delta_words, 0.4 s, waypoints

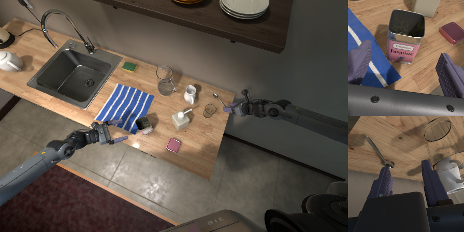R 337 771 357, -40 82 42, -83 -13 -54, 45. L -283 730 205, 80 47 38, 44 0 -90, 94. Base. Camera 881, 0 93 36, 100 0 0

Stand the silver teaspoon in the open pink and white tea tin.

R right 18 down 44 away 68 tipaway 5 ccw 6 tipright 5 L right 0 B500500500
